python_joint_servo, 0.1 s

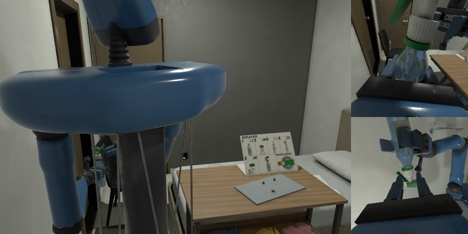R joints 5 25 73 87 -110 -83, 532 -48 1182, -24 97 -9, -97 -24 0, 36. L joints -18 -7 101 57 -26 121, 547 -19 1091, 76 -63 -17, -64 -77 0, 57. Torso joints 843. Base. Camera -775 264 1735, 83 -48 -27, -51 -86 -2
right.servo_j([0.096, 0.442, 1.266, 1.525, -1.916, -1.453])
right.gripper.move(0.036)
left.servo_j([-0.308, -0.119, 1.764, 1.003, -0.456, 2.117])
left.gripper.move(0.057)
torso.move(0.843)
base.move(0.000, 0.000, 0.000)

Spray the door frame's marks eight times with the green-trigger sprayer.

right.servo_j([0.099, 0.443, 1.265, 1.527, -1.920, -1.455])
left.servo_j([-0.313, -0.118, 1.764, 0.992, -0.453, 2.127])
left.gripper.move(0.046)
base.move(0.015, -0.006, 0.005)
